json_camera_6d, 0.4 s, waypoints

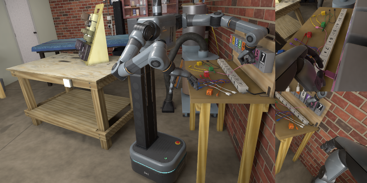R 220 -16 966, 19 85 50, 96 -26 7, 96, tips 17 -13 122, 29 106 123, 6 107 125, -18 107 121. L 754 -185 1330, 53 78 32, 51 0 -86, 0, tips 16 -36 106, 25 -56 108, 6 -44 69, -13 -41 62. Base. Camera 1438, -8 -92 -39
{"right": {"position": [0.220, -0.016, 0.966], "rotation": [-0.186, -0.464, 0.866, 0.963, -0.261, 0.068], "gripper": 0.096, "thumb": [0.017, -0.013, 0.122], "index": [0.029, 0.106, 0.123], "middle": [0.006, 0.107, 0.125], "ring": [-0.018, 0.107, 0.121]}, "left": {"position": [0.754, -0.185, 1.330], "rotation": [0.671, -0.624, 0.402, 0.515, 0.001, -0.857], "gripper": 0.000, "thumb": [0.016, -0.036, 0.106], "index": [0.025, -0.056, 0.108], "middle": [0.006, -0.044, 0.069], "ring": [-0.013, -0.041, 0.062]}, "base": [0.000, 0.000, 0.000]}

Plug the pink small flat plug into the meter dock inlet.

{"right": {"position": [0.220, -0.016, 0.966], "rotation": [-0.186, -0.464, 0.866, 0.963, -0.261, 0.068], "gripper": 0.096, "thumb": [0.017, -0.013, 0.122], "index": [0.029, 0.106, 0.124], "middle": [0.006, 0.107, 0.125], "ring": [-0.018, 0.107, 0.121]}, "left": {"position": [0.755, -0.186, 1.331], "rotation": [0.670, -0.624, 0.402, 0.515, 0.001, -0.857], "gripper": 0.014, "thumb": [0.017, -0.024, 0.107], "index": [0.026, -0.067, 0.109], "middle": [0.006, -0.044, 0.075], "ring": [-0.013, -0.040, 0.067]}, "base": [0.000, 0.000, 0.000]}
